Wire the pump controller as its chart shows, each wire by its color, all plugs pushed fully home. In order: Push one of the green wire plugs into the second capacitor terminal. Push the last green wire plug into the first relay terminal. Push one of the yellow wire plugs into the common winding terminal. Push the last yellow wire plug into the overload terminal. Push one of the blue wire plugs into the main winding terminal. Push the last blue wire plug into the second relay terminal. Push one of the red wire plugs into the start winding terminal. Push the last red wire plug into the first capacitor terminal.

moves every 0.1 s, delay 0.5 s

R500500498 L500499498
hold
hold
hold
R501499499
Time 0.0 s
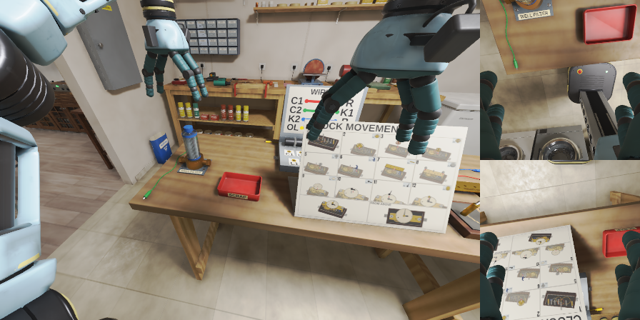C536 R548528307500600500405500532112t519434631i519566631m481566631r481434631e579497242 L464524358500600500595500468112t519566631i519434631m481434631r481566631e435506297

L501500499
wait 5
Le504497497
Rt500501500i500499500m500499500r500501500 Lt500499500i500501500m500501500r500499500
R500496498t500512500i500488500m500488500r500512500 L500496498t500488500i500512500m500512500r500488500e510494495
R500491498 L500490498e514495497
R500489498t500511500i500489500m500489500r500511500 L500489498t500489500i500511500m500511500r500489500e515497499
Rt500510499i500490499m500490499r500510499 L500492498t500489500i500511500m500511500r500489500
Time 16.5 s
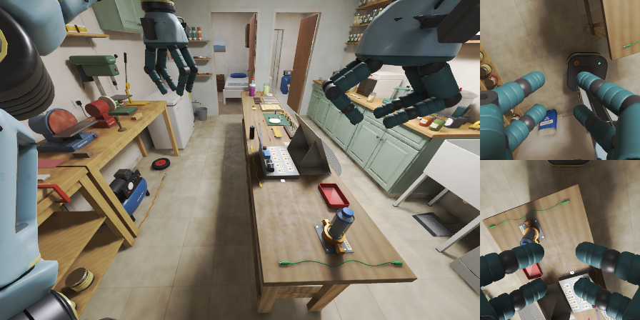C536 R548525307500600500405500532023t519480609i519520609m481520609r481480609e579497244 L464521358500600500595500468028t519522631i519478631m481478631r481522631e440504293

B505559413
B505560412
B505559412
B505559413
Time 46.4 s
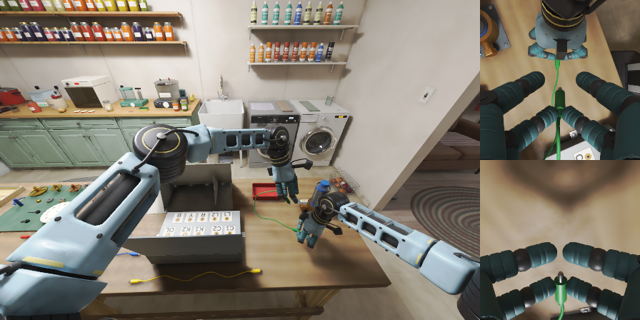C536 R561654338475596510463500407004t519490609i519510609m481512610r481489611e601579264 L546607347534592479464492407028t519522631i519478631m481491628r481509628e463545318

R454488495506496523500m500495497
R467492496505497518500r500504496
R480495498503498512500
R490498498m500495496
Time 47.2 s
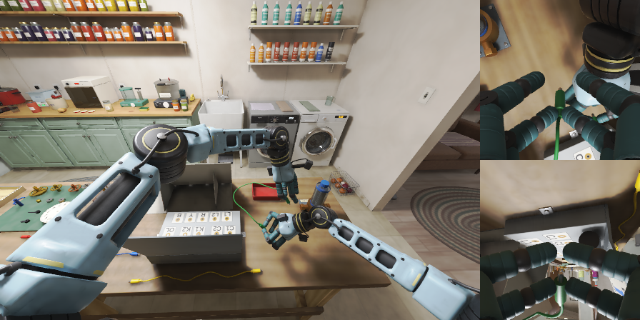C536 R524642334427565519474500403004t519490609i519510609m481512610r481489610e601590258 L546607347534592479464492407028t519522631i519478631m481491628r481509628e463545318

Rr500505496
L495501499501499500500
L486505500502497502500
Rm500494496 L471512501503492505500e477499505
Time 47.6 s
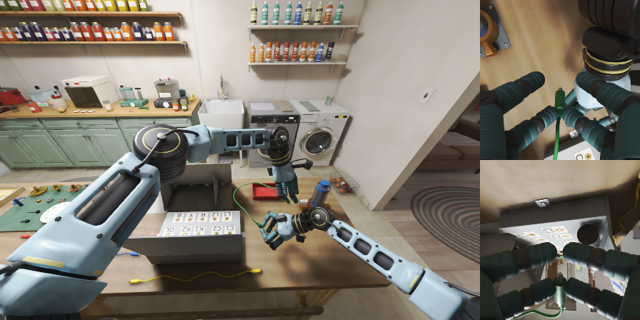C536 R523642334424562519475500403004t519490609i519510609m481511609r481489609e600592257 L546607347534592479464492407028t519522631i519478631m481491628r481509628e463545318

L453519502504487510500e462500505
Rr500506496 L432525501505480514500e449501505
L412530499505472520500e439504502
L396533495505466525500e434507497
Rm500493496 L390531490503462528500e438515494
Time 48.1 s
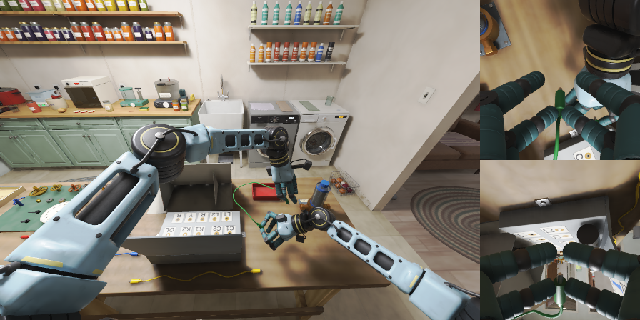C536 R523642334424562519475500403004t519490609i519510609m481511609r481489609e600592257 L545608347534592480465493407028t519522631i519478631m481491628r481509628e462544318

L395526486500462528500e446517491
L414519486498467524500e460516491
L444511489498478517500e477512494
Rr500507496 L472505493
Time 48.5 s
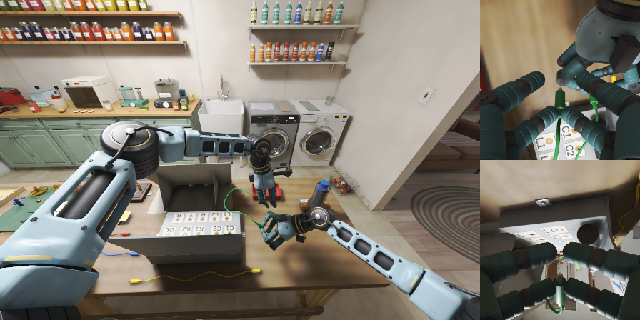C536 R523642334424562519475500403004t519490609i519510609m481511609r481489609e600592257 L525616348523597491486494401028t519522631i519478631m481491628r481509628e445544320

hold
L498500498499499502500
hold
hold
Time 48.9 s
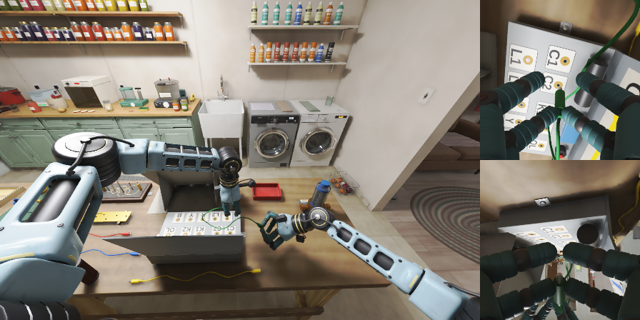C536 R523642334424562519475500403004t519490609i519510609m481511609r481489609e601593257 L490626346496600497530498405028t519522631i519478631m481491628r481509628e425549317

Rr500507496
Rr500508496
hold
L501499499
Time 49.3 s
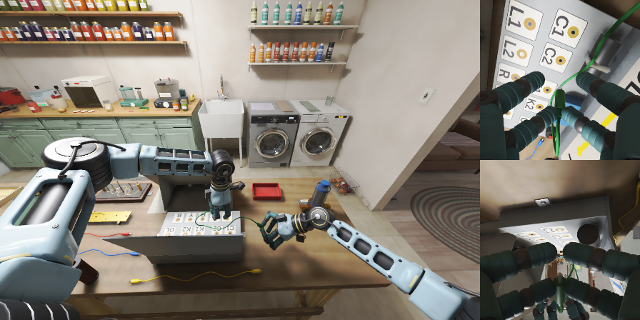C536 R523642334424562519475500403004t519490609i519510609m481511609r481489609e600592257 L482627344488599495539500408028t519522631i519478631m481491628r481509628e422550316

hold
hold
L501499498
Rm500492495
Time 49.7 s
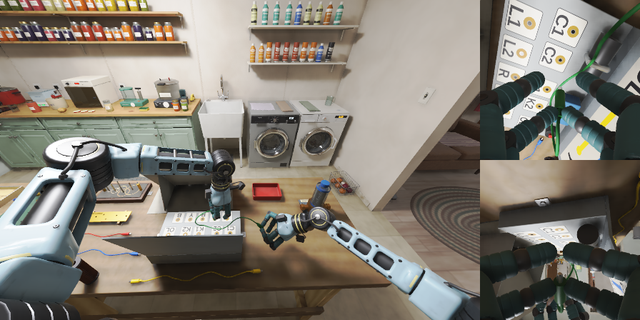C536 R523642334424562519475500403004t519490609i519510609m481511609r481489609e600592257 L482627344488599495539500408028t519522631i519478631m481491628r481509628e422550317

hold
L500500499
L500508499
Rm500492494 L500518499
Rr500508494 L500533499
L500544499
L500543499
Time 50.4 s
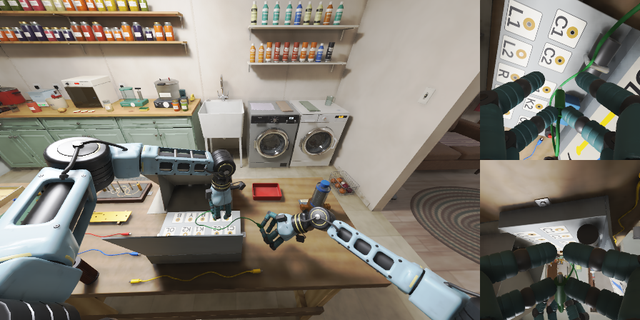C536 R523642334424562519475500403004t519490609i519510609m481511610r481489610e600592257 L483627344488599495539500408028t519522631i519478631m481491628r481509628e423550317

L500532498
L500518498501500500500
hold
hold
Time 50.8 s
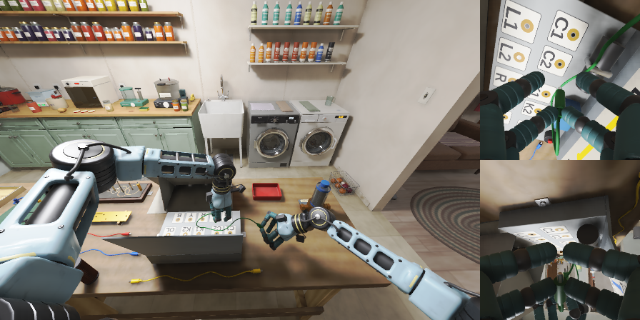C536 R523642334424562519475500403004t519490609i519510609m481511610r481489610e600592257 L483632344487599494539500408028t519522631i519478631m481491628r481509628e424552317

Rr500508494
hold
hold
Rm500491493 L500504499500500503500
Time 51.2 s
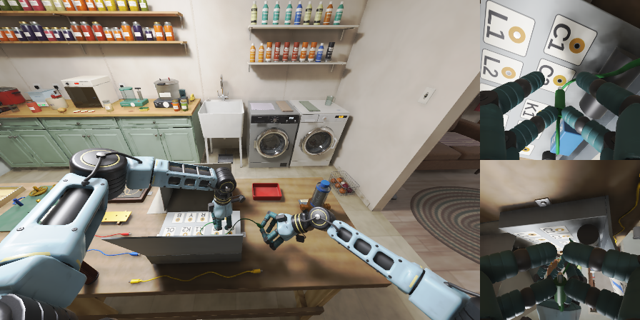C536 R523642334424562519475500403004t519490609i519510609m481511609r481489610e600592257 L483644344487599494539500408028t519522631i519478631m481491628r481509628e426558318

L500509499500500505500
L500512499500500505500
Rr500508493 L501511499
L500508499
L500505498
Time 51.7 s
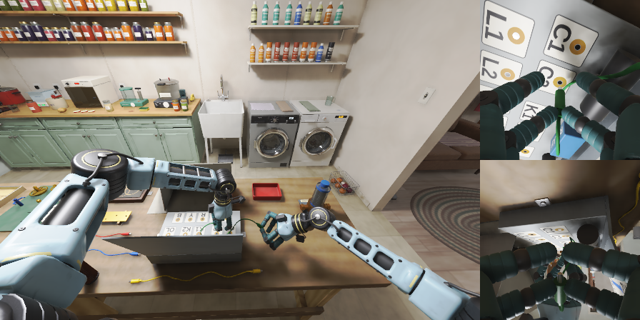C536 R523642334424562519475500403004t519490609i519510609m481511609r481489609e600592257 L483645344487599495539500408028t519522631i519478631m481491628r481509628e426558318

L499503498
hold
L500500499
hold
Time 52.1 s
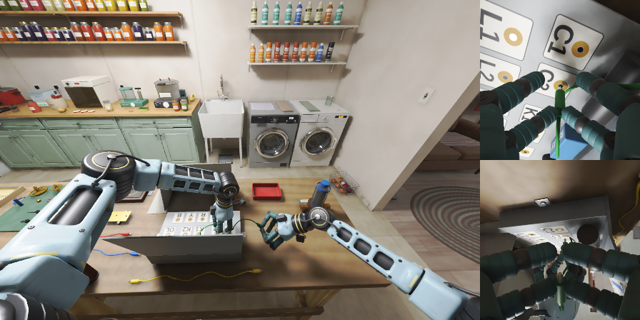C536 R523642334424562519475500403004t519490609i519510609m481511609r481489609e600592257 L483649344483598495539502408028t519522631i519478631m481491628r481509628e430560319

hold
L500503499
L500505499
L500508499
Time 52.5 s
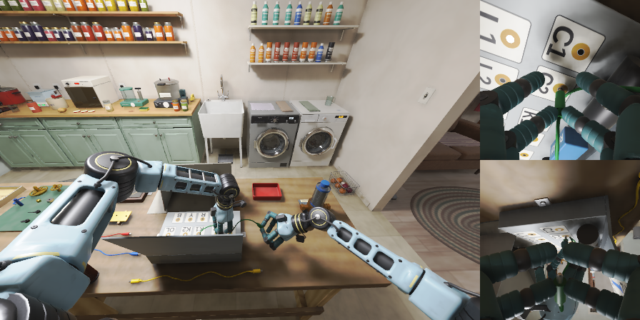C536 R523642334424562519475500403004t519490609i519510609m481511609r481489609e600592257 L483650344482598495539502408028t519522631i519478631m481491628r481509628e430560319

L500509499
Rr500509494 L499510499500500500500
L499511499
L499510499
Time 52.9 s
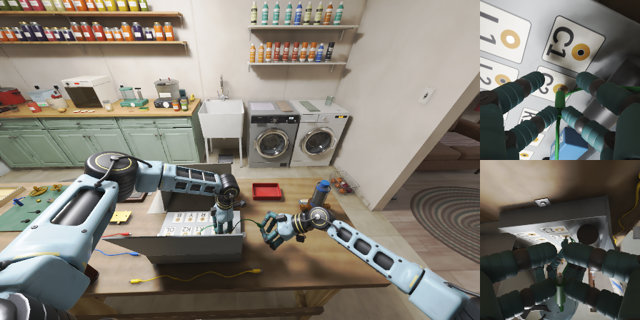C536 R523642334424562519475500403004t519490609i519510609m481511609r481489609e600592257 L483650344482598495539502408028t519522631i519478631m481491628r481509628e430561319

L499510499
L499511499
hold
L499507499
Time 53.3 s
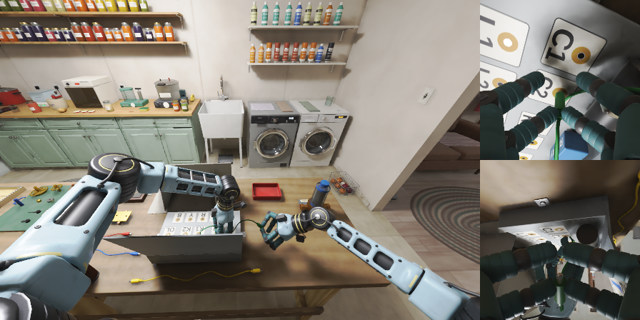C536 R523642335424562520475500403004t519490609i519510609m481511609r481489609e600593258 L483652345482598495539502408028t519522631i519478631m481491627r481509627e431562320

L498503499
L498501499
L499499499
L499499499
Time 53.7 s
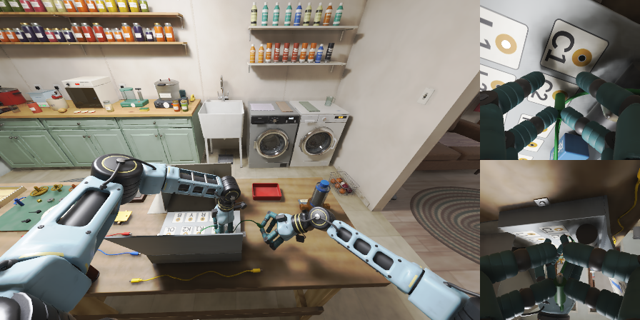C536 R523642335424562520475500403004t519490609i519510609m481511609r481489609e600593259 L483653345481598495539503408028t519522631i519478631m481491627r481508626e432563321

hold
Rm500491494r500509495 Lr500492497
hold
hold
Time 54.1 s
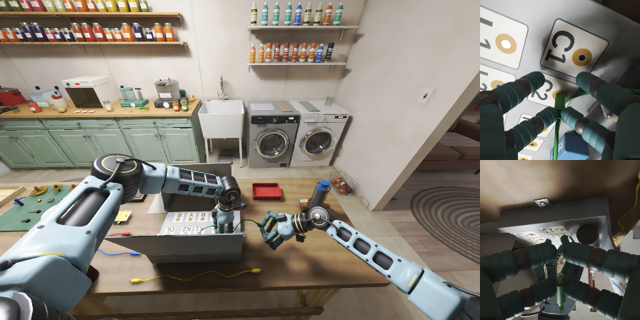C536 R523642335424562519475500403004t519490609i519510609m481511609r481489609e600593258 L483653345481598495539502408028t519522631i519478631m481491627r481509626e432562320

hold
Lm500485504r500515504
Lm500482504r500518505
Rr500510494 Lm500480504r500520505
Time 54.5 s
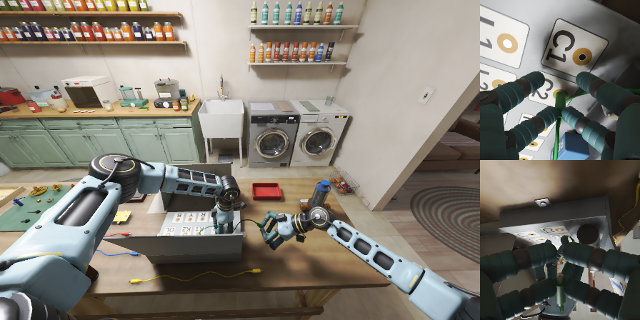C536 R523642335424562519475500403004t519490609i519510609m481511609r481489609e600592257 L483652344482598495539502408028t519522631i519478631m481491628r481509627e431562320

L499498499m500491502r500508502
L500489498m500500501r500500499e499491500
Rr500509493 L502476497500501499500m500504499r500498499
Rm500490493 L506460497501503495500m500504499
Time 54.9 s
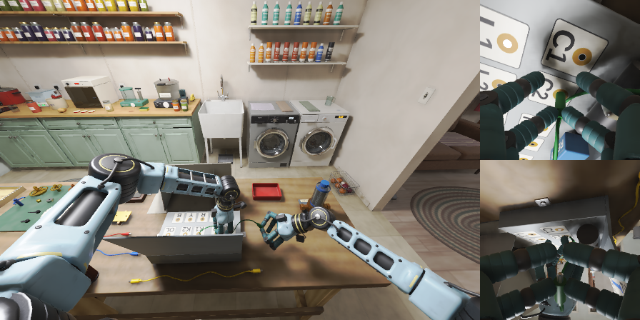C536 R523642334424562519475500403004t519490609i519510609m481511609r481489610e600592257 L483652344482598495539502408028t519522631i519478631m481490628r481510627e431562320

L510448497501505490500r500498500
L517442495501508485500
L524443494501510481500
L533449492500513477500
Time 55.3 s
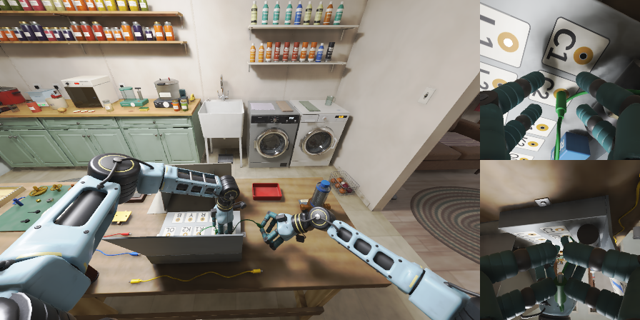C536 R523642334424562519475500403004t519490609i519510609m481511609r481490610e600592257 L483652344482598495539502408028t519522631i519478631m481474632r481525632e431561319

L541457491500515473500
L547469490498516471500
L549480490497516470500
L547492491496514472500
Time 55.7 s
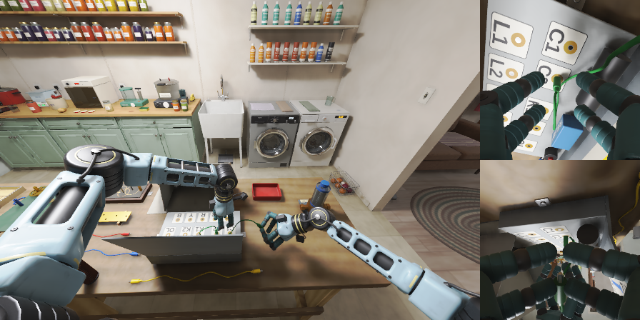C536 R523642334424562519475500403004t519490609i519510609m481511609r481490610e600593257 L486637344492600497534500406028t519522631i519478631m481477631r481522631e424554318

Rr500509492 L542501492496512476500e507517504
L532508493497509483500
L523510494498505489500
L513508495
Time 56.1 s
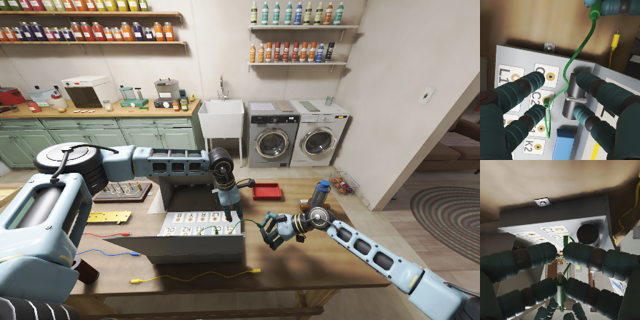C536 R523642334424562519475500403004t519490609i519510609m481511609r481490610e600593257 L499621341520598495517492402028t519522631i519478631m481478631r481522631e419552315

L506504497
hold
Rr500509493
Rm500490492
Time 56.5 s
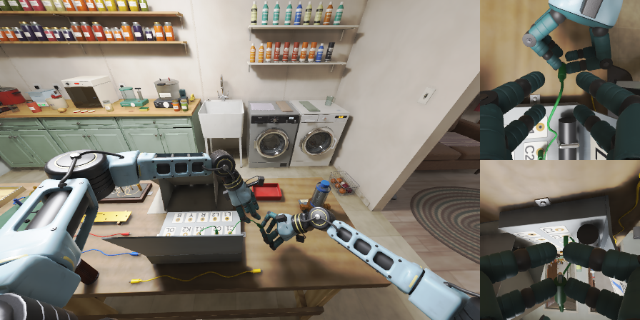C536 R523642334424562519475500403004t519490609i519510609m481511609r481490609e600592257 L514620338545588486499485401028t519522631i519478631m481478631r481522631e420557316

hold
L500502499500500498500
L501506499499500494500
L501509498497500490500
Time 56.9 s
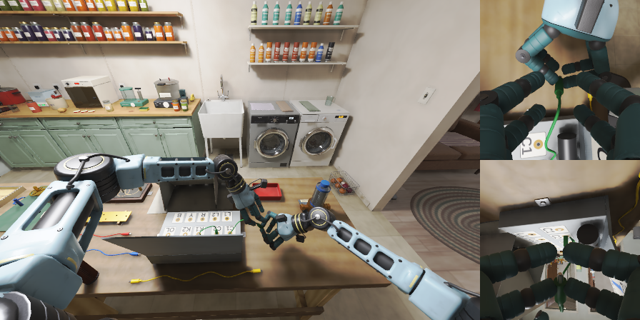C536 R523642334424562519475500403004t519490609i519510609m481511609r481490609e600592257 L518622337548586484496484401028t519522631i519478631m481478631r481522631e421559317

L501511499497500488500
L503511498497499490500
Rm500490493 L506511497499499494500
L509509496
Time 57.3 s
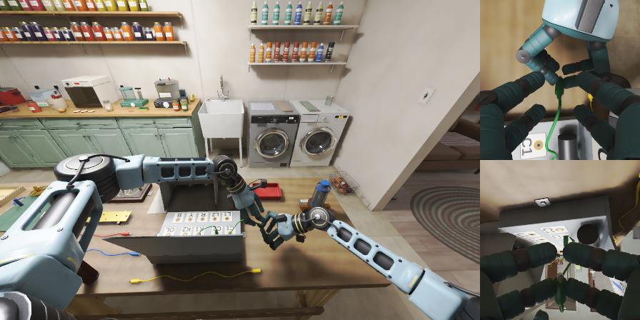C536 R523642334424562519475500403004t519490609i519510609m481510609r481490609e600592257 L518622337549585484496484401028t519522631i519478631m481478631r481522631e421559316

L508507497500500499500
L506505498
hold
hold
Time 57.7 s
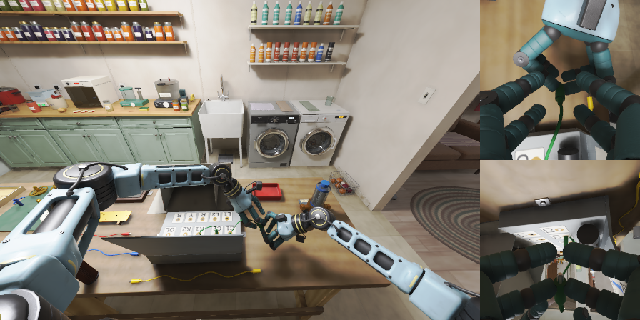C536 R523642334424562519475500403004t519490609i519510609m481510609r481490609e600592257 L519626337559578481494481402028t519522631i519478631m481478631r481522631e419564315

Rm500489493
L500499498
hold
Lm500504501r500496501
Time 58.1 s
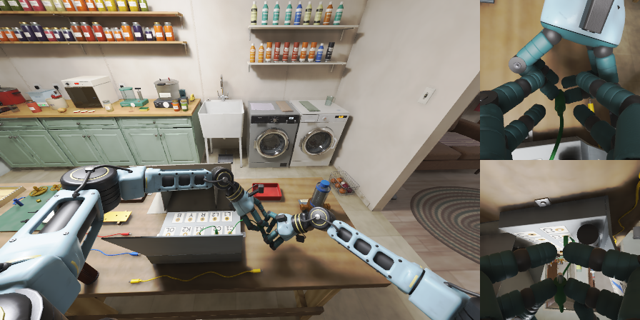C536 R523642334424562519475500403004t519490609i519510609m481510609r481490609e600592257 L521628336561577481494480402028t519522631i519478631m481478631r481522631e420566315

Lm500509498r500491498
hold
Lm500509497r500491497
Lm500509497r500491497
Lm500508497r500492497
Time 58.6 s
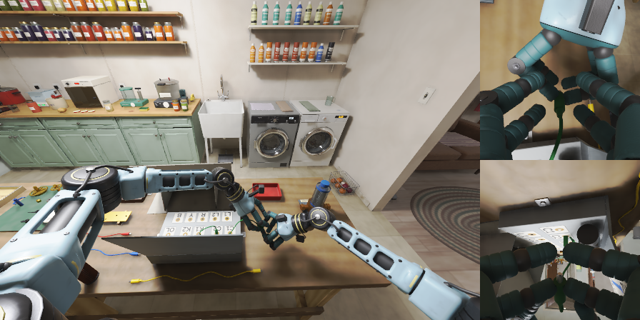C536 R523642334424562519475500403004t519490609i519510609m481510609r481489609e600592257 L521629336561577481494481402028t519522631i519478631m481478631r481522631e420566315

Rm500490492 Lm500508497r500492497
Lm500508496r500492496
hold
Rr500510493
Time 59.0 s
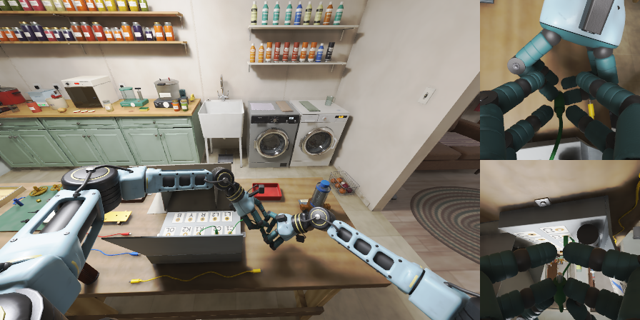C536 R523642334424562519475500403004t519490609i519510609m481510609r481489609e600592257 L521628336561577481494481402028t519522631i519478631m481487629r481513629e420566315

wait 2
Rt500490500i500510500m500500494r500500495
Rm500502494r500498495
Ri500509500m500504494r500497495
Rm500504497r500496497
Rm500506502r500495501
Rm500506505r500494504
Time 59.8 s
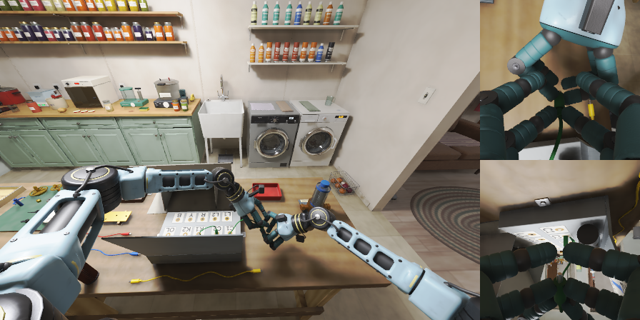C536 R523642334424562519475500403004t519490609i519510609m481510609r481489609e600592257 L521629336561577481494481402028t519522631i519478631m481490628r481509628e420567315

Rm500505505
Rr500497503
Rr500498502
hold
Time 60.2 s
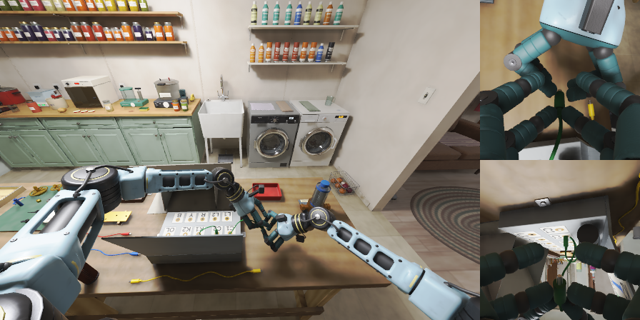C536 R523642334424562519475500403023t519480609i519520609m481514604r481486604e600592257 L521629336561577481494481402028t519522631i519478631m481490628r481509628e420567315

R504496497500500498500 L496498499501501501500
R511491493499499496500 L490494500501501504500
R516489487498497490500 L478491502503502509500
R516490480496494482500 L462490503504503516500
R511496475495492476500 L449491504506504521500
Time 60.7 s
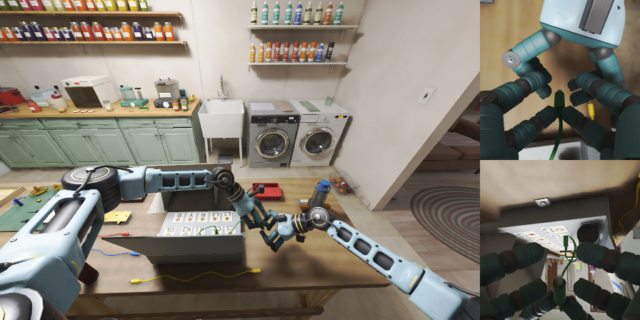C536 R523642334424562519475500403024t519480609i519520609m481520609r481481609e600592257 L521629336561577481494481402028t519522631i519478631m481490628r481509628e420566315

R505501473495491474500 L441493504506504524500e484476494
R498508473496491474500 L439495504507504524500
R494512474497491474500 L438499504506504523500
R491516475497492474500 L439504504507504523500
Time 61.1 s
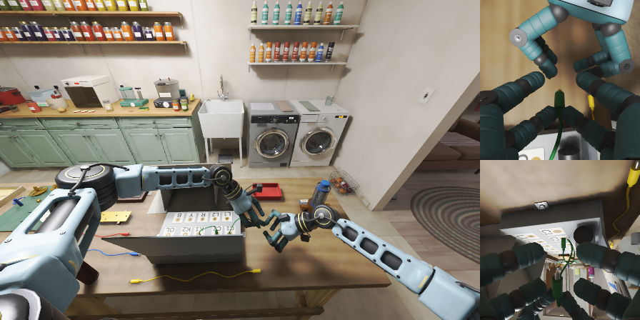C536 R526640332428567517477500403024t519480609i519520609m481520609r481480609e603590257 L517627337556581482494482402028t519522631i519478631m481490628r481509628e419565315

R489518476498492474500 L440509503507504523500
R489522477499492474500 L442517502507504523500
R490526478499492474500 L446525502508504523500
R492528482500492477500 L455533501507504521500
